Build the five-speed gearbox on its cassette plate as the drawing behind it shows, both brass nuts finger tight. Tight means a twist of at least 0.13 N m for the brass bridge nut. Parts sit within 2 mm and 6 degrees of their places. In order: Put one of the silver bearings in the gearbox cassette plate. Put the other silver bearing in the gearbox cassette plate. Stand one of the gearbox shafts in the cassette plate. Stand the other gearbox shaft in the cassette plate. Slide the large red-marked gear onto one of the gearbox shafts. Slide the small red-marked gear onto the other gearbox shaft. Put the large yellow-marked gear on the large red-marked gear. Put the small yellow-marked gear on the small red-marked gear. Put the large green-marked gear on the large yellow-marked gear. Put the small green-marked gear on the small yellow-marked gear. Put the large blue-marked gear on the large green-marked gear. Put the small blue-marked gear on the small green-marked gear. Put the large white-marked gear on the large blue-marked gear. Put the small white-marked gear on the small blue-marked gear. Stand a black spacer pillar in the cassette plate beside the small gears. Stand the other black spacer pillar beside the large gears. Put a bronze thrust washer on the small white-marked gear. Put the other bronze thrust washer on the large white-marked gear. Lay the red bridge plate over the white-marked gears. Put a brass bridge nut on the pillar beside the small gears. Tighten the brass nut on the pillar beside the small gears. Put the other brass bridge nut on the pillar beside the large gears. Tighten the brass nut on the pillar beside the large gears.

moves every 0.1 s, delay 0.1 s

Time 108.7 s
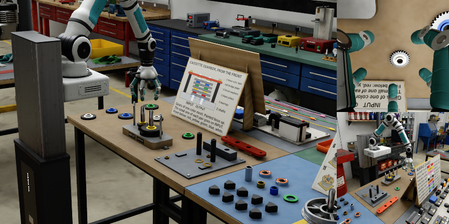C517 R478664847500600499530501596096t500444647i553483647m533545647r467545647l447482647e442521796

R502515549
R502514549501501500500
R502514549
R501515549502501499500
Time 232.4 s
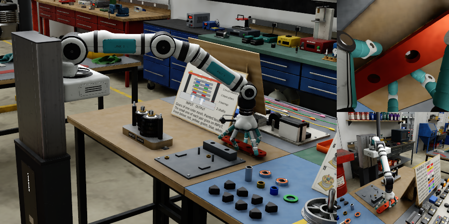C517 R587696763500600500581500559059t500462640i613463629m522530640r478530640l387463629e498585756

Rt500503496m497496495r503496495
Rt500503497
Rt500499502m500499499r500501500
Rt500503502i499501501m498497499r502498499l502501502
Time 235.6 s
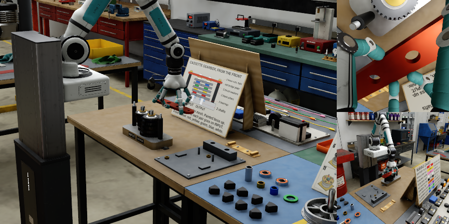C517 R509658785501600500581500559048t500467636i603464637m517527634r483527633l403466640e454514764

R451486513
R455490512
R460496510
R471503507
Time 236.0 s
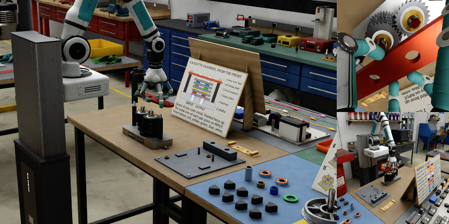C517 R488654791501600500581500559048t500467636i603464637m518526634r483527633l403466640e439507764

R484510503
R493511501
R497507500t500512493m500489495r500488494
R499502499
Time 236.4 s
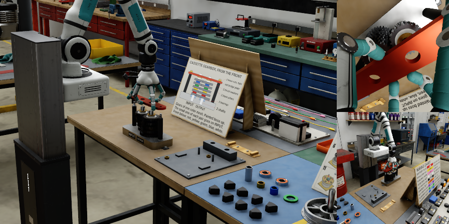C517 R482658793500600500581500559048t500467636i603464637m518526634r483527633l403466640e438507766

hold
hold
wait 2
R500499498r499487495
hold
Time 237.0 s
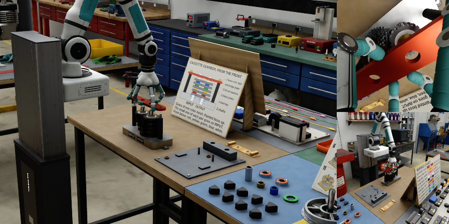C517 R482658793500600500581500559048t500467635i603464637m518526634r483527633l403466640e439507766

R500499498
hold
Rm501489496
hold
R500500499
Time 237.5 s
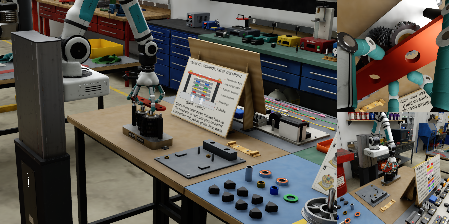C517 R482659793500600500581500559048t500467635i603464637m518526634r483527634l403466640e439507766

R500503499501501499500
R499506499502501498500
R499506498
R500504498501500499500
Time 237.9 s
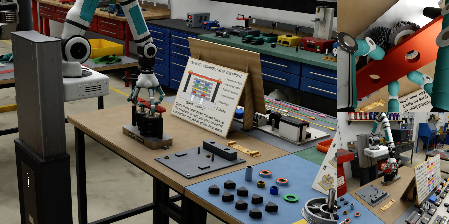C517 R482661793502600502581498558048t500467635i603464637m518526634r482527634l403466640e440508767

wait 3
R499498499
hold
R499500499
R499502498
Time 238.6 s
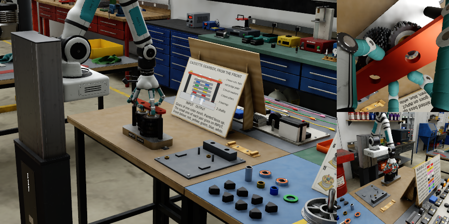C517 R482662793502600502581497558048t500467635i603464638m518526634r482527634l403466640e441508768

R499503498r498487495
R499503499
hold
hold
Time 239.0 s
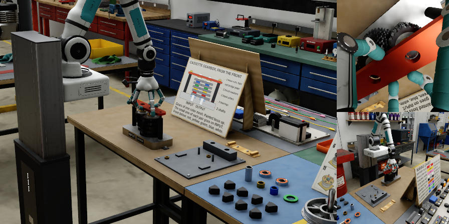C517 R482664793502600502581497558048t500467635i602464638m518526634r482527634l403466640e442509768

hold
R500506498
R500513498
R499510499
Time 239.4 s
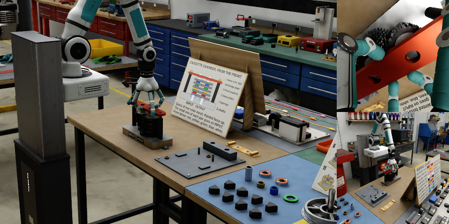C517 R482665793502600502581497558048t500467635i602464638m518526634r482527634l403466640e444510769

hold
hold
hold
R500500499t500510495i499502501m501492497r502492496l502503502
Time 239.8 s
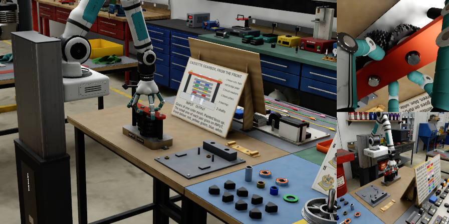C517 R482668793502600502581497558048t500467635i602464638m518526634r482527634l404466640e446511770

Rt500503498i499501501m500497499r500496499l501501501
Rt500500501i499500500m500500501r500500501l501500500
Rt500499501i500500501m500500501r499500501l501500500
Rt500499502m501501502r499501502l500501500
Rt500499502m501501502r498501502
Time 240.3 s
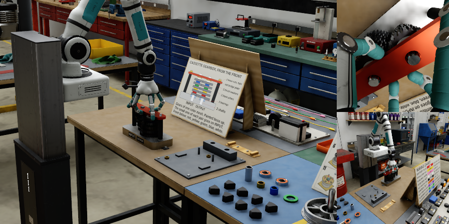C517 R482668793502600502581497558050t500466636i601463638m518527635r482528635l404465640e446511771

Rt500496504m503502505r497502505
Rt500494505i505501497m504504507r495505507l494500497
Rt500496504i506501496m503503505r496504506l488499493
Rt500498501i510501492m502502502r498502502l488499493
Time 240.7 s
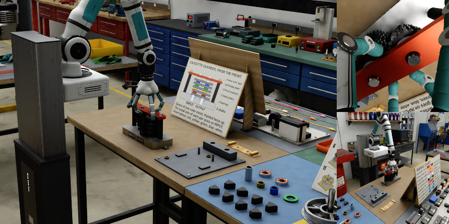C517 R482668793502600502581497558059t500462641i603464637m521530640r479531640l402466639e446511771

Ri509500492l491499494
Ri510499491l494499495
Ri508499493l497499497
Ri506498494l498499498
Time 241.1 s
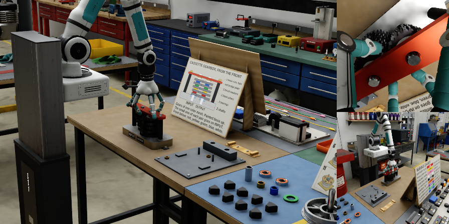C517 R482668793502600502581497558064t500460642i610465632m523532642r477533642l390464631e446511771

Ri501499499
Ri498499501
hold
R499497498t500502497m499499498r501498498
R499487498t500506493m497496494r503495494
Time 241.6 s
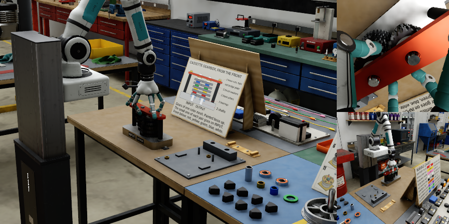C517 R482668793502600502581497558063t500460642i612463629m523532642r477533642l387463629e446511771

R500475497500499500500t500509491m495493491r505493491
R502469492500496500500t500510494m494492493r505492493
R505471483500491501500t500508497m494492496r506492496
R511483470500484501500m495493499r505493499
